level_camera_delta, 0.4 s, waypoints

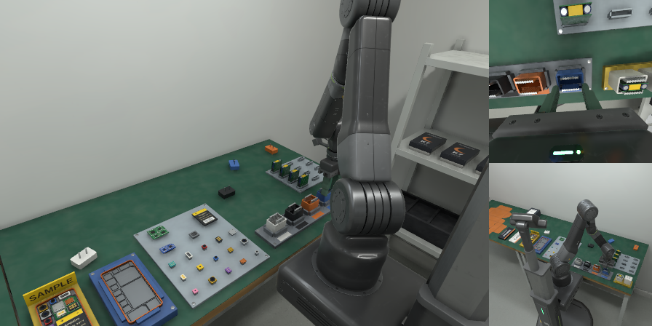R 325 575 887, 1 100 -1, 75 0 67, 44. Base. Camera 643, 3 48 87, 100 -6 0

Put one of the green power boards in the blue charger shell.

R490477516500500500519 B500500500
